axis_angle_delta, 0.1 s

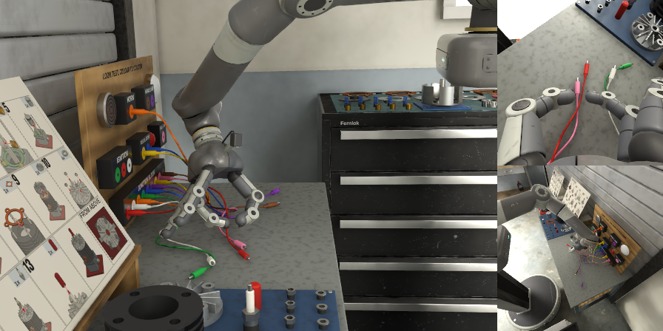R 539 152 40, -39 51 -76, 70 71 12, 16, tips 0 -21 158, 30 122 159, 0 19 160, -30 125 157. Base. Camera 275 1131 411, 22 -94 -24, -97 -22 -3

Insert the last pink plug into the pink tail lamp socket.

position: -1.0 0.6 -1.1; rotation: -0.77 -0.64 0.00 1.1; gripper: 1.7; thumb: 0.0 0.0 0.0; index: 0.0 0.3 -0.3; middle: 0.0 0.1 0.0; ring: 0.0 0.0 0.0
base: 0.0 0.0 0.0
